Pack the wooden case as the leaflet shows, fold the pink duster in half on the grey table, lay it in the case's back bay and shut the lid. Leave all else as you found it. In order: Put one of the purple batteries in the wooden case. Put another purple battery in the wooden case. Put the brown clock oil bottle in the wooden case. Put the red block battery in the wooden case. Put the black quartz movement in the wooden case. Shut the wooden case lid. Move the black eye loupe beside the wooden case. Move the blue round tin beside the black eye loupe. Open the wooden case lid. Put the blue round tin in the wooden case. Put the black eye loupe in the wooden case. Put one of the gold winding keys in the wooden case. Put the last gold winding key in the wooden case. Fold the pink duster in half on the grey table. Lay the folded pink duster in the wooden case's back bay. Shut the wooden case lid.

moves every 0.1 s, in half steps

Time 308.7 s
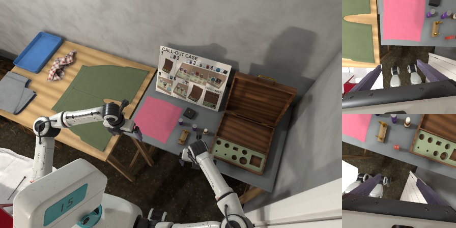C562 R508786326500600500597500475128e534705257 L424771363500600500597500475128e351718356

hold
B500500505
B500500517
B500500532
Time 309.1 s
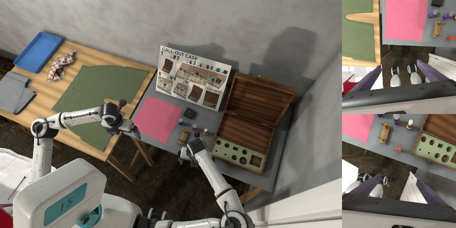C562 R506786330500600500598500478128e534705260 L421770363500600500598500478128e349718355

R498500502 L498500502 B500500547
B500500559
R498500502 L496500500 B500500566
B500500568
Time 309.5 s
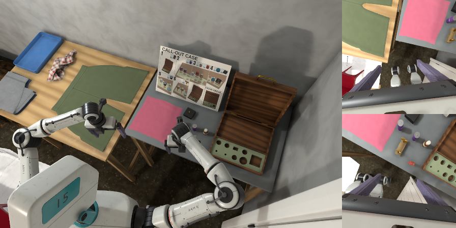C562 R490786347500600500600500496128e531705282 L400771365500600500600500497128e332718344

B500500567
B500500561
B500500552
L502500500 B500500539
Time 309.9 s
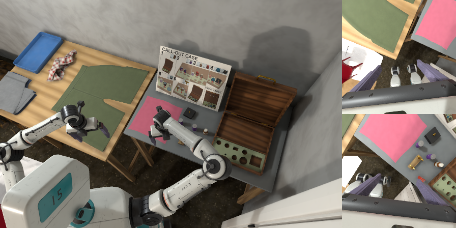C562 R472786361500600500599500514128e524705305 L381771362500600500599500514128e317718329

R502500500 B500500523
hold
R504500498 L504500500
hold
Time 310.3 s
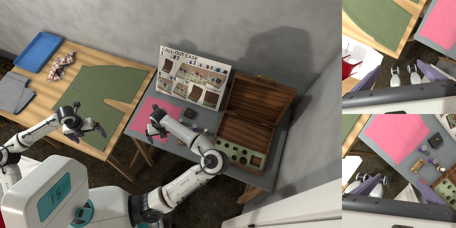C562 R470786363500600500599500516128e522705310 L379771362500600500599500517128e314718326

hold
hold
hold
R498502498500502502500
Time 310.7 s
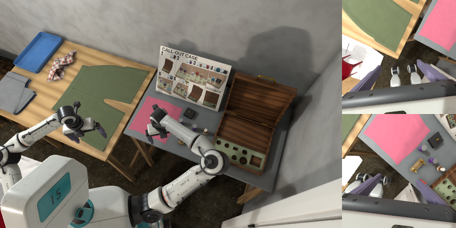C562 R470786363500600500599500516128e522705310 L378771362500600500599500517128e314718326

R492508495497508506500
R487516493497516510500
R481522490494524515500
R473528487492532521500
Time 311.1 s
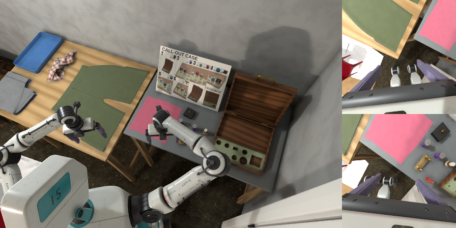C562 R467789361490599497599510502128e524708309 L378771362500600500599500517128e314718326

R465532484489540525500
R458532479487546529500e520532486
R452532479482554534500e522536482
R444530480476560538500
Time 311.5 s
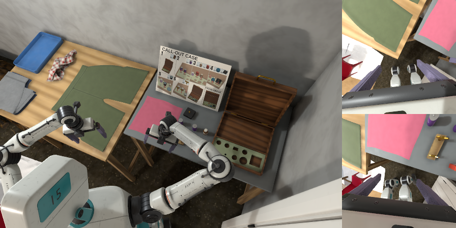C562 R457797356465594494588530463128e528715307 L378770362500600500599500517128e314718326

R440528481470566539500
R435524483464574540500
R433518487455578543500
R435512491447582547500
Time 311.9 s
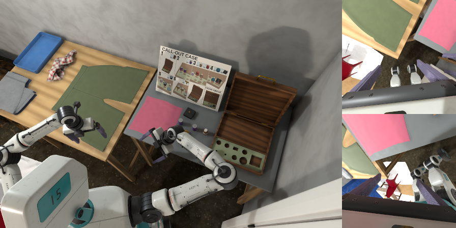C562 R442801353435576496541531414128e533727302 L378771362500600500599500517128e314718326

R438508497441584548500
R443504506432584549500
R449502511424584550500
R456504515418584554500e507580454
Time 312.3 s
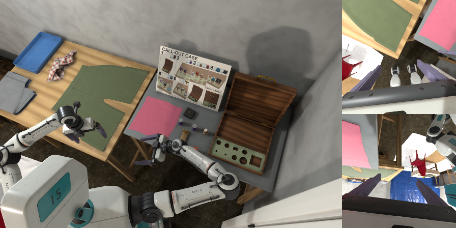C562 R430802355413548513475480405128e536741295 L378771362500600500599500517128e314718326

R466506520414584555500e504590446
R474510521407580558500e495584451
R484522518403576560500e491574453
R488530517403572560500e485574452
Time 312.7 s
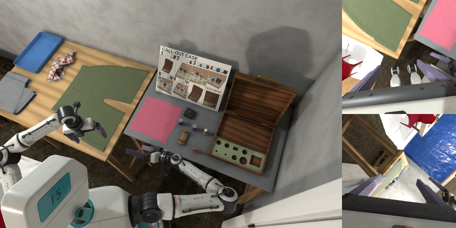C562 R425806359413528540459414470128e536759285 L378771362500600500599500517128e314718326

R493540509403568560500
R494546501405564560500
R495556491405560560500
R492558481407556558500e471556455
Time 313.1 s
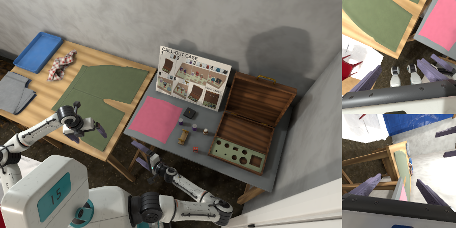C562 R424817358425528560508413549128e531774274 L378771362500600500599500517128e314718326

R487560472412552555500e470550459
R482558466418548552500e468544462
R478556457422546548500e468540464
R475550453427542544500e469536467
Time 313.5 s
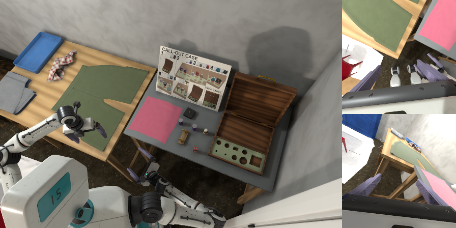C562 R419829350436540565557468576128e523785265 L378771362500600500599500517128e314718326

R471544451433536541500e471530471
R471538451440530536500e472524477
R471530453449526529500e476522479
R472524457455522523500e478518484
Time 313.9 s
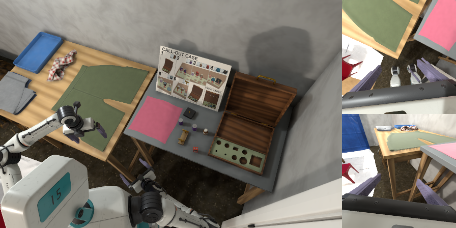C562 R413837340438551560576517563128e517791258 L378771362500600500599500517128e314718326

R476518463464518520500e481514488
R481512470472514515500e487510491
R486508478479510510500
R491504489487504507500
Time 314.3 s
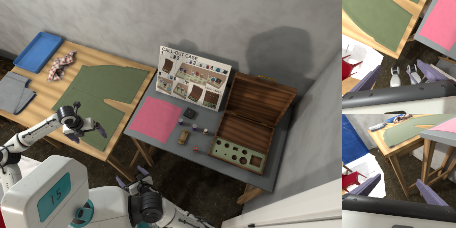C562 R409840334439556555579536550128e513794255 L378771362500600500599500517128e314718326

R496502496
R500502498500500500500
hold
hold
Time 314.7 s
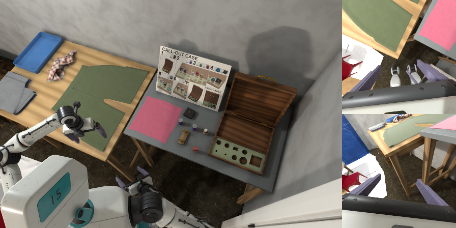C562 R409840333438556555578537550128e513794255 L378771362500600500599500517128e314718326

R500496502 L500496500
R500482500e502482502 L500484500e500484500
R500466500e502464502 L500466500e500466500
R500456500e500456500 L500456500e500456500
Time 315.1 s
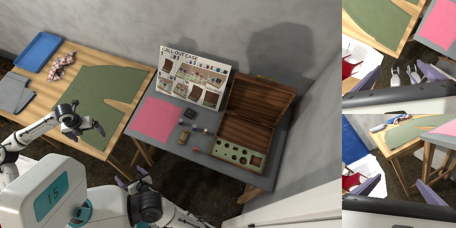C562 R409836333438556555578537550128e513790255 L378766362500600500599500517128e314714326

R500454500e500458500 L500454500e500456500
R500458500e500458500 L500458500e500458500
R500470500e500462500 L502470500e500466500
L500486500
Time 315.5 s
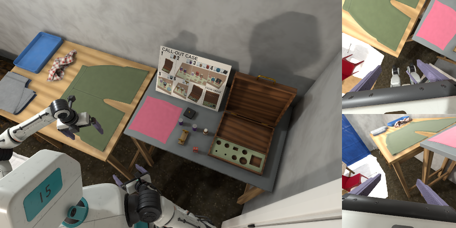C562 R409826333438556555578537550128e513781255 L379757362500600500599500517128e314705326

R500498500 L500498500
hold
hold
hold
hold
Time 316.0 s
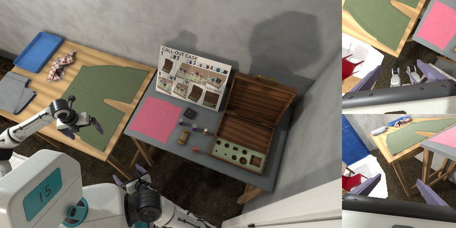C562 R409827333438556555578537550128e513780255 L379757362500600500599500517128e314705326

B501500496
B503500490
B505500484
B507500478
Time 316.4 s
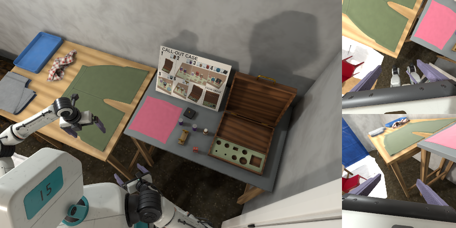C562 R411827335440556557580537547128e513780253 L382757364500600500599500513128e316705329

B509500471
B510500465
L502500500 B512499459
R502500500 B514499454
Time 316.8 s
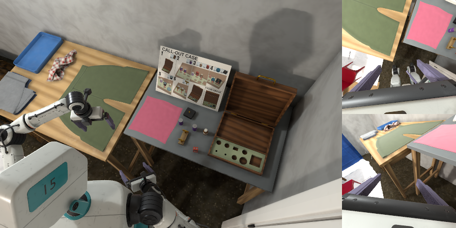C562 R419826338446556563584537539128e512780246 L392757370500600500600500504128e324705342

B516499448
B517499443
B518499438
L502500500 B520499434
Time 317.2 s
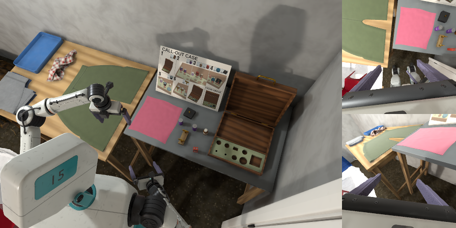C562 R432826341458556571590537524128e508780235 L412757377500600500599500486128e340705362

B521499430
B522499427
B523498424
B524498422
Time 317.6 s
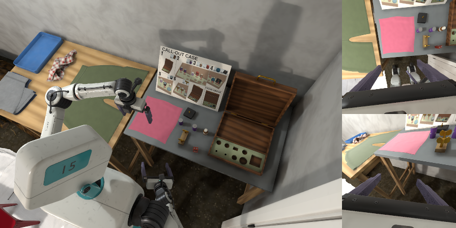C562 R453826342477556579593537501128e501780222 L442757382500600500592500462128e365705383

B524498419
B524498418
B525498417
B525498417
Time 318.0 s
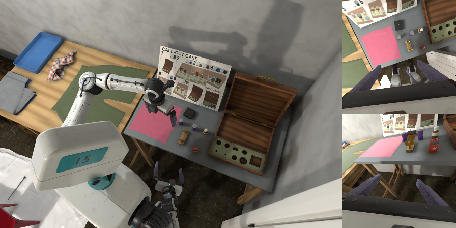C562 R470826339495556582591537480128e489780210 L469757380500600500582500442128e398705400

B525498417
B525498417
B525498418
B524499420
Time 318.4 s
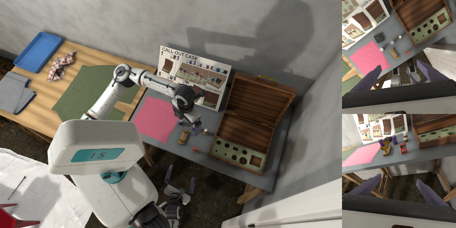C562 R491827329518556580581537455128e475780201 L502757369500600500562500422128e435705407

B523499423
B522498425
B521498428
B520499432
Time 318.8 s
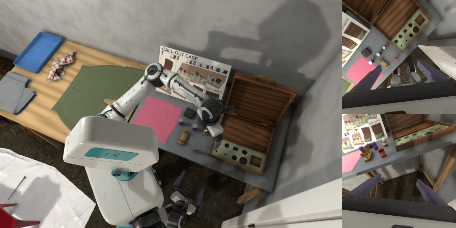C562 R505827317536556574569537438128e460780196 L524757353500600500543500410128e469705406

B519499436
B518499440
B517499445
B515500451
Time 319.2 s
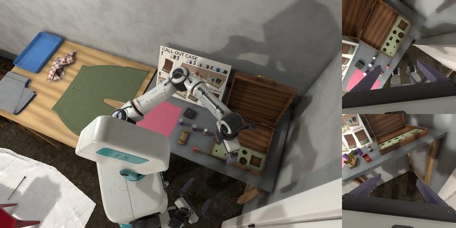C562 R514827305549556567557537427128e447780194 L540757338500600500526500403128e495705399

B513500456
B512500462
B510499468
L500500502 B508499474
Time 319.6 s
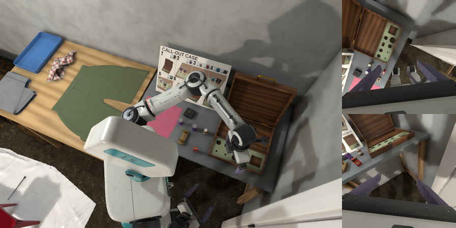C562 R518827298555556561549537421128e439780195 L547757328500600500516500401128e511705393

B506500480
B504500486
R500500502 L500500502
hold
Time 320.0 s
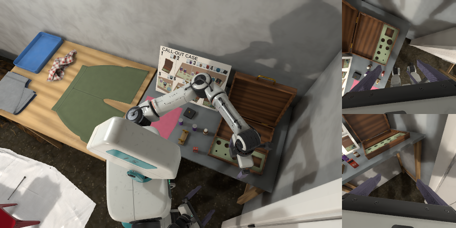C562 R520827295558556559546537419128e436780195 L550757324500600500512500401128e517705390

hold
hold
hold
L498500504500502500460
L488504521498508498460
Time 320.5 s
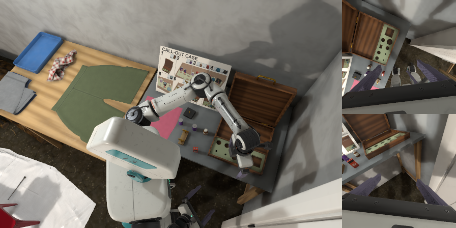C562 R520827295558556559546537419128e436780195 L549757324500600500512500401128e517705390

L475512542498518498460
L465522563496526498500
L458530576496532496460
L453534581496534496460
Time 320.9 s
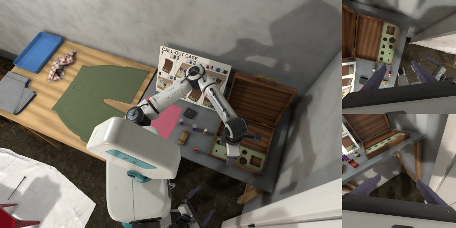C562 R520827295558556559546537419128e436780195 L542762337503600497493497400088e510710406

L451534581496534496460
L451534581498534498460e431526585
L453534581498534498473
L453534581496534498500
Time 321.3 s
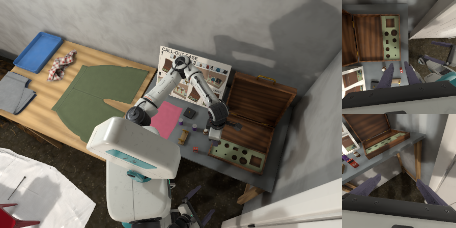C562 R520827295558556559546537419128e436780195 L531769355506600493467496406038e495717426

L451536581496534496500
L451536583498534496500
L453534581498534496500
L453534581496534496500
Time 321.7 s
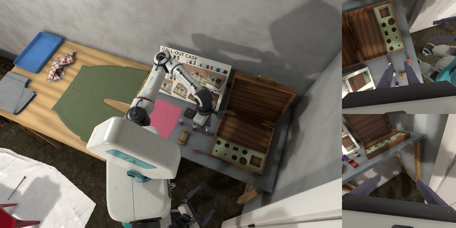C562 R520826295558556559546537419128e436780195 L521777373507599489443495418038e471724439

L451534581496536496500
L451536581498536496500
L452536575498534496500
L453536563496534496500
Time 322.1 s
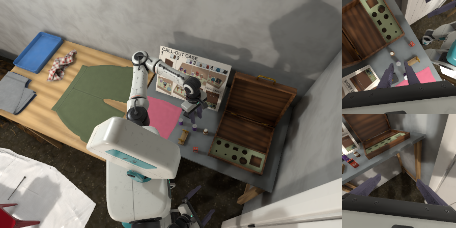C562 R520827295558556559546537419128e436780195 L510785390507598484423495436038e443727443

L453536549496536496500
L456536532498536496500
L460534518498536496500
L463532512496534496500e453500489
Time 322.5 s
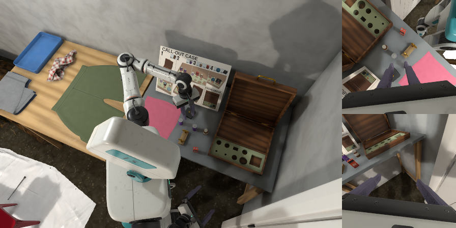C562 R520827295558556559546537419128e436780195 L500793398506598479409497459038e427725441

L461532510496534496500e455502489
L461530510497534494500
L465530508497532494500
L473534505498524498500
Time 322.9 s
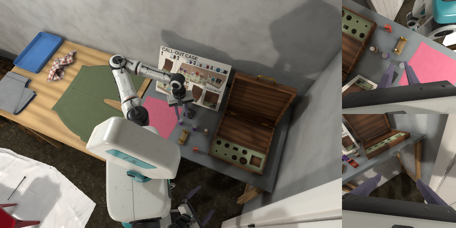C562 R520827295558556559546537419128e436780195 L492800400504597475401500483038e418725438

L483534504498514500500
L492522503500506500500
hold
hold
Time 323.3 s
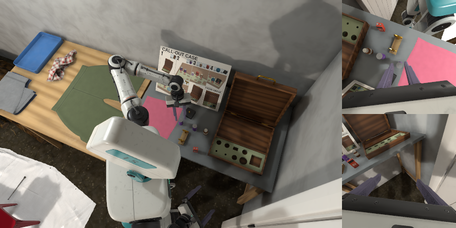C562 R520827295558556559546537419128e436780195 L490805401503597474400500490038e417725438

L500500500500500500500
hold
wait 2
L500518498
L498538498
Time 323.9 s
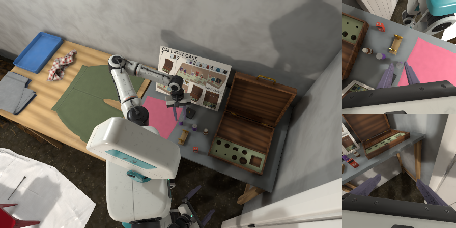C562 R520827295558556559546537419128e436780195 L490805401503597474400500490038e417724438

L498546498
L500540500
L500524500
hold
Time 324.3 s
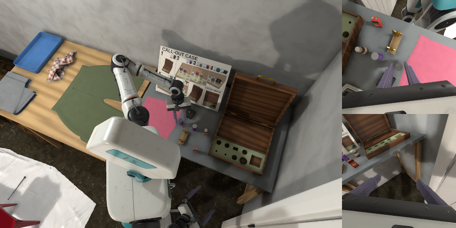C562 R520827295558556559546537419128e436780195 L489814400502597474400500490038e420724439

hold
hold
L500500500500500500462
hold
hold
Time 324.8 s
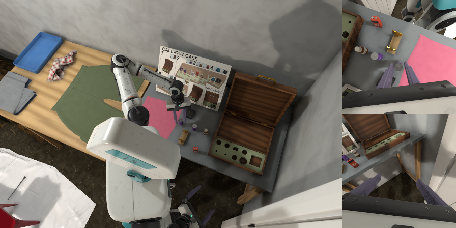C562 R520827295558556559546537419128e436780195 L489815400503597474400500490038e420724439

hold
hold
hold
L502484498
L502454498
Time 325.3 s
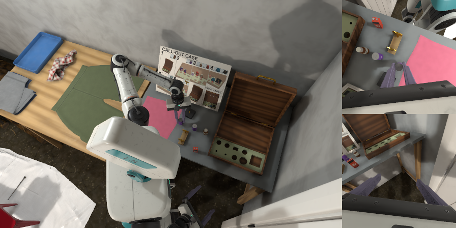C562 R520827295558556559546537419128e436780195 L490812400503597474400500490025e420724439

L515432490500506500500
L535424476500516500500
L556438462500526502500
L574464452500532502500
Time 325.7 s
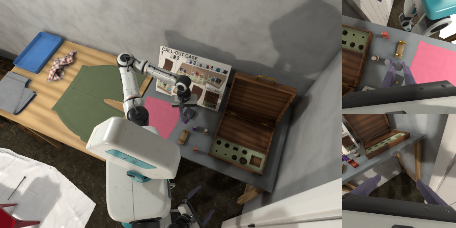C562 R520826295558556559546537419128e436780195 L499798394498597475400500504025e428726441

L584486447498536500500
L586496445498536498500
L584500445500536498500e634510492
L584500445500536498500e631502478
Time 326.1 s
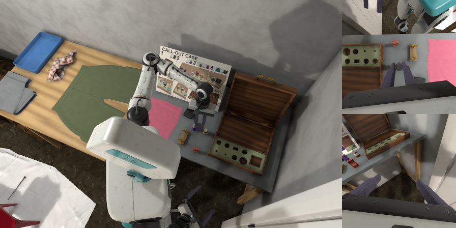C562 R520827295558556559546537419128e436780195 L517797382491597475405499532025e458729443

L584498445500536498500
L584500445500536498500
L582504446500536498500
L578512450500534498500
